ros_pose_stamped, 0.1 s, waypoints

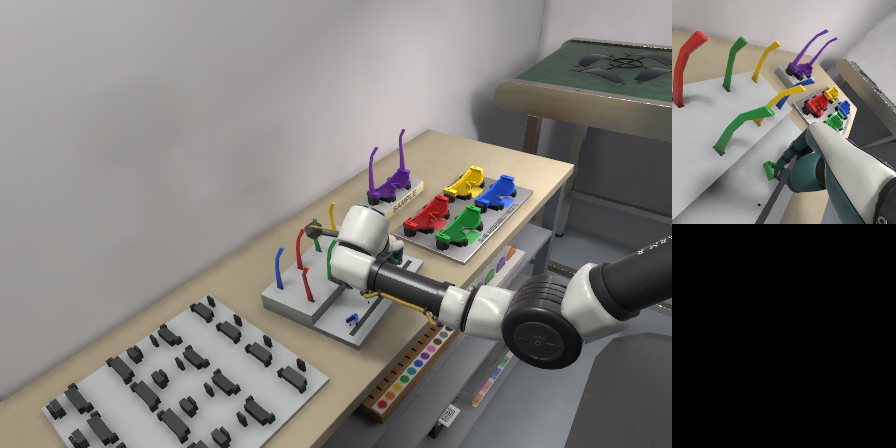R 567 -270 42, 0 0 -100, 30 -95 0, 0, tips 15 41 125, 16 55 126, 7 44 68, -9 40 60, -21 40 55. Base. Camera 149 353 697, 52 -64 -56, -81 -58 -9
pose: {position: {x: 0.5670, y: -0.2701, z: 0.0423}, orientation: {x: -0.988, y: -0.153, z: 0.001, w: 0.001}}
gripper: {position: 0.0000}
thumb: {thumb_x: 0.0148, thumb_y: 0.0406, thumb_z: 0.1247}
index: {index_x: 0.0161, index_y: 0.0548, index_z: 0.1262}
middle: {middle_x: 0.0066, middle_y: 0.0436, middle_z: 0.0678}
ring: {ring_x: -0.0094, ring_y: 0.0403, ring_z: 0.0602}
little: {little_x: -0.0206, little_y: 0.0398, little_z: 0.0546}
base: {forward: 0.0000, left: 0.0000, turn_left: 0.000}

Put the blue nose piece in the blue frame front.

pose: {position: {x: 0.5642, y: -0.2697, z: 0.0283}, orientation: {x: -0.987, y: -0.159, z: 0.001, w: -0.002}}
thumb: {thumb_x: 0.0153, thumb_y: 0.0486, thumb_z: 0.1223}
index: {index_x: 0.0171, index_y: 0.0474, index_z: 0.1234}
middle: {middle_x: 0.0066, middle_y: 0.0436, middle_z: 0.0652}
ring: {ring_x: -0.0104, ring_y: 0.0413, ring_z: 0.0578}
little: {little_x: -0.0207, little_y: 0.0408, little_z: 0.0523}
base: {forward: 0.0001, left: 0.0007, turn_left: 0.000}
